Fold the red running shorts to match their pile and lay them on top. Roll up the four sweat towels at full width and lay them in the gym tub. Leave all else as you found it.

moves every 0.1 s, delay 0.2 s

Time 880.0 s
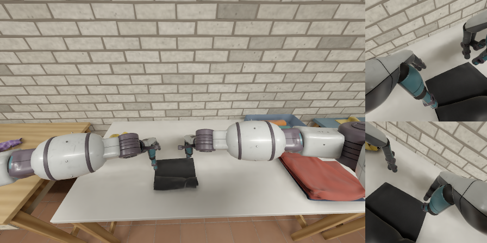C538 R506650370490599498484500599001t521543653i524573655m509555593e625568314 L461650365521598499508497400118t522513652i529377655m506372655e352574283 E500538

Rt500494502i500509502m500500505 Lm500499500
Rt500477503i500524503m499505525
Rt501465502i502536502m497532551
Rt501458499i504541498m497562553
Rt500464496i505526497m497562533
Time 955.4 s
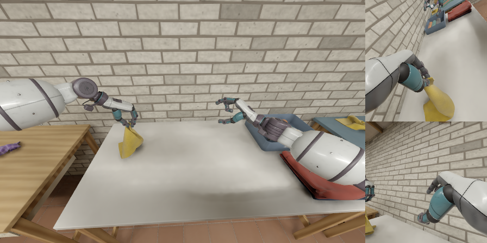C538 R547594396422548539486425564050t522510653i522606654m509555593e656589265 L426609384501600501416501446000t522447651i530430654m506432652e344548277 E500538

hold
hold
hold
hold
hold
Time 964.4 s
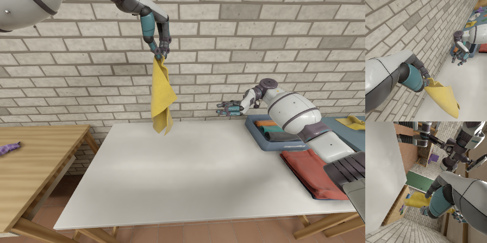C538 R546588395406526523476500403017t521532653i523585654m508554593e628589304 L478523375507599512445514418000t521447651i530430654m506432652e364509295 E500538

hold
hold
hold
hold
hold
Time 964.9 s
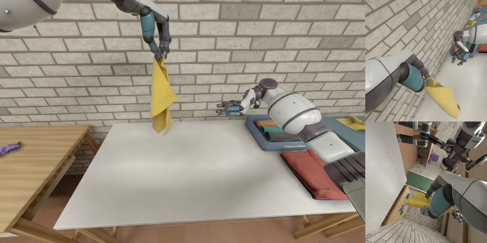C538 R546588395406526523476500403017t521532653i523585654m508554593e628589304 L478523375507599512445514418000t521447651i530430654m506432652e364509295 E500538

hold
hold
hold
hold
hold
hold
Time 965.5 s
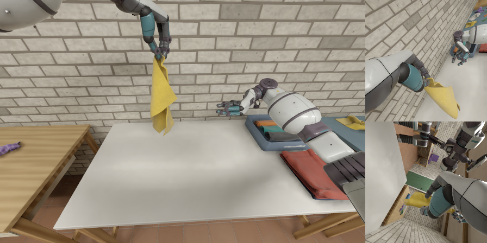C538 R546588395406526523476500403017t521532653i523585654m508554593e628589304 L478523375507599512445514418000t521447651i530430654m506432652e364509295 E500538

hold
hold
hold
hold
hold
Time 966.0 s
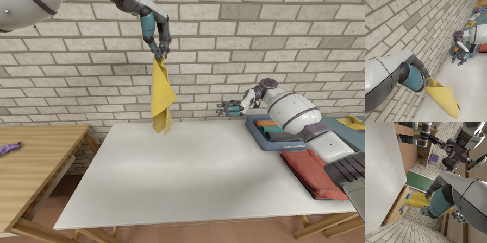C538 R546588395406526523476500403017t521532653i523585654m508554593e628589304 L478523375507599512445514418000t521447651i530430654m506432652e364509295 E500538

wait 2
Re507489500
Re512480500
Re512477500
R500500499e511477501
Re510476501
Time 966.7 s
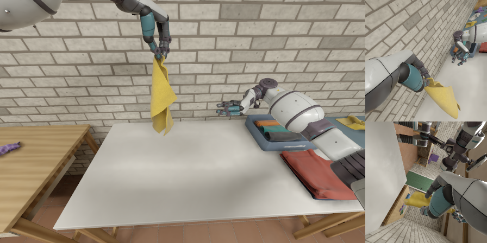C538 R545588395406525523476500403017t521532653i523585654m508554593e631583304 L478522375507599512445514418000t521447651i530430654m506432652e364509295 E500538

Re509478501
Re509471502
R501498500e508473502
Re506471503
Re505472503
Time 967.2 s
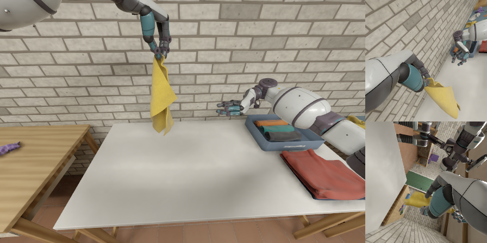C538 R545588394406525523476500403017t521532653i523585654m508554593e635574304 L478522375507599512445514418000t521447651i530430654m506432652e364509295 E500538

Re504472504
Re504470504
Re504469504
Re504470504
Re504470504
Re504470504
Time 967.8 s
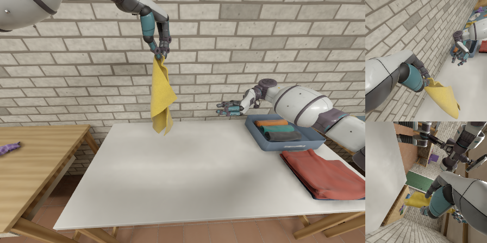C538 R545588394406526523476500403017t521532653i523585654m508554593e636570304 L478522375507599512445514418000t521447651i530430654m506432652e364509295 E500538

hold
hold
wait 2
R498500499510496498500
R497500498520493496500
R495499497524492496500
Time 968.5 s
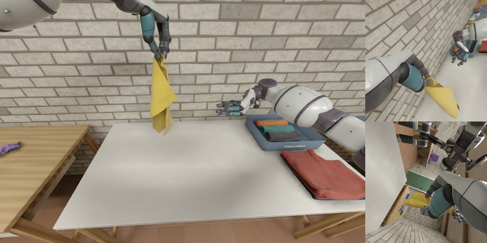C538 R545588394406526523477502403017t521532653i523585654m508554593e636569304 L478522375507599512445514418000t521447651i530430654m506432652e364509295 E500538

R495499495524492496500
R494499495525492497500
R494498496525493498500
R494499496525493499500
R494499496525493500500e510498490
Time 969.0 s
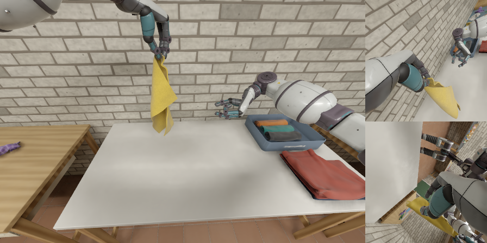C538 R543587392404521520491542410017t521532653i523585654m508554593e638568303 L478522375507599512445514418000t521447651i530430654m506432652e364509295 E500538

R492499496525493501500e510499489
R492498495526494501500
R491499495526495502500
R491499495526495503500
R491499495526495504500
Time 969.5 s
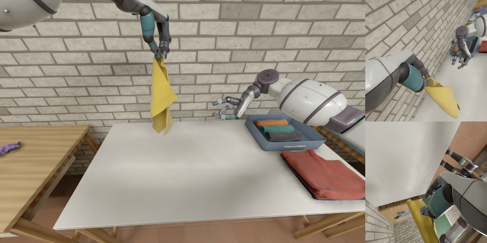C538 R539586390402512515500579439017t521532653i523585654m508554593e643567297 L478522375507599512445514418000t521447651i530430654m506432652e364509295 E500538

R491499495526496504500
R490500495527497506500
R488500494527497508500
R487500494527497510500e507517480
R487500494527498512500e505521481
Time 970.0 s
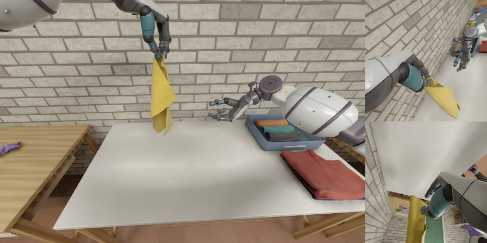C538 R533585387400498508496599484017t521532653i523585654m508554593e648573289 L478522375507599512445514418000t521447651i530430654m506432652e364509295 E500538

R486500494527499514500e502527481
R484502494526500515500
R483498495524501516500
R484500495520502516500
R490500497512502511500
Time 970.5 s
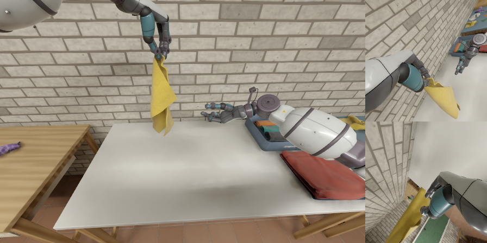C538 R526584383403474496475591533017t521532653i523585654m508554593e649586280 L478522375507599512445514418000t521447651i530430654m506432652e364509295 E500538

hold
hold
hold
hold
R492500499507502507500
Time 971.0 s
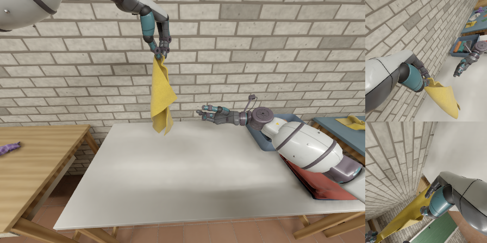C538 R521583381408461491463578550017t521532653i523585654m508554593e646597277 L478522375507599512445514418000t521447651i530430654m506432652e364509295 E500538

R483499497514503514500
R479499495516504517500
R479495496515504517500
R478494496512504517500i500499500
R478492496511505518500t500501500i500500501
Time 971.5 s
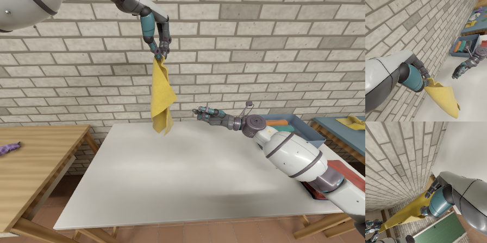C538 R516582380415449487453562563017t521532653i523585654m508554593e637612274 L478523375507599512445514418000t521447651i530430654m506432652e364509295 E500538

R477490496509505518500t500503500i499500500
R475490496507504517500t500508499i500495499m500500498
R474488496506504517500t500501500i500498500m500501500
R475489497504504517500t500504499i501493499m500500499
R484493498502502511500t500497500i500501500m500500501
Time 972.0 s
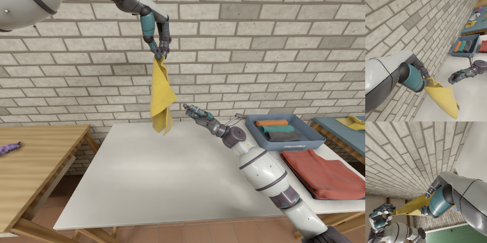C538 R505576377432429481444533576013t521535653i523584655m508554593e609639269 L478522375507599512445514418000t521447651i530430654m506432652e364509295 E500538

Ri500501500
Rt500497501
hold
hold
hold
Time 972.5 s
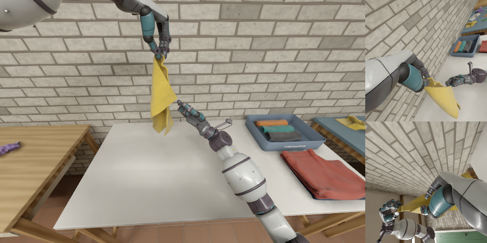C538 R498573376444420481442521579013t521534653i523582654m508554593e592648267 L478522375507599512445514418000t521447651i530430654m506432652e364509295 E500538

R498500500
R498500500
hold
hold
hold
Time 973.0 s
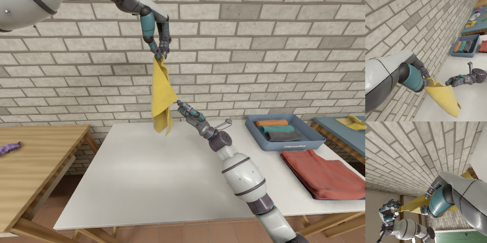C538 R498573376444420481442522579014t521534653i523582655m508554593e591648267 L478522375507599512445514418000t521447651i530430654m506432652e364509295 E500538

hold
hold
hold
hold
hold
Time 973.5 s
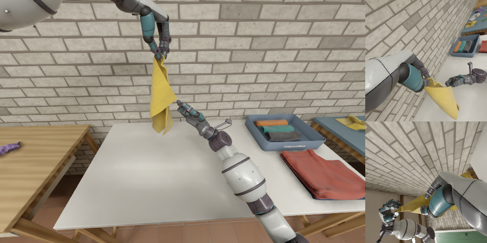C538 R498573376444420481442522579014t521534653i523582655m508554593e591648267 L478522375507599512445514418000t521447651i530430654m506432652e364509295 E500538

hold
hold
hold
hold
hold
hold
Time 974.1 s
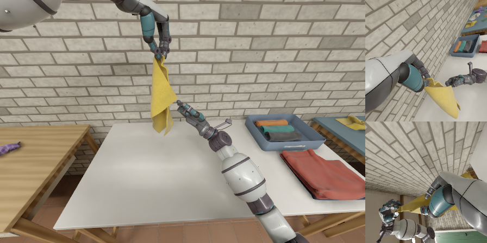C538 R498573376444420481442522579014t521534653i523582655m508554593e591648267 L478522375507599512445514418000t521447651i530430654m506432652e364509295 E500538

hold
R499498499
R499497498
R498495497
R497494497
R496492496
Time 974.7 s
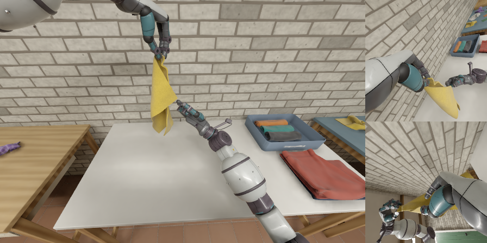C538 R498572376444420481442521579014t521534653i523582655m508554593e591648267 L478522375507599512445514418000t521447651i530430654m506432652e364509295 E500538

R495492495
R494492494
R493492495
R492492495e503497503
R492493495e503498504
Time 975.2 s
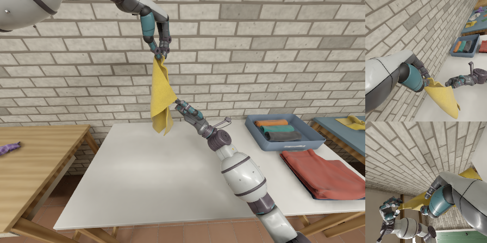C538 R495568373444420481442522579014t521534653i523582655m508554593e592648267 L478522375507599512445514418000t521447651i530430654m506432652e364509295 E500538

R493495496e501499503
R493496497t500501500i500499500
R495495498
R496498499
hold
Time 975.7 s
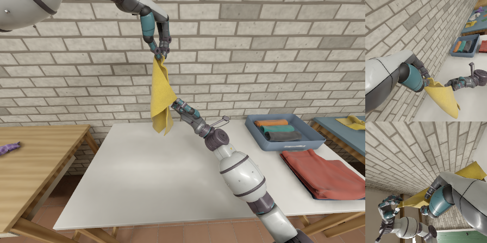C538 R491564371444420481442522579014t521534653i523582655m508554593e593647269 L478522375507599512445514418000t521447651i530430654m506432652e364509295 E500538

hold
hold
R500500499
Rt500502500
Rt500501500i500501500
Rt500505499i500497500m500500499
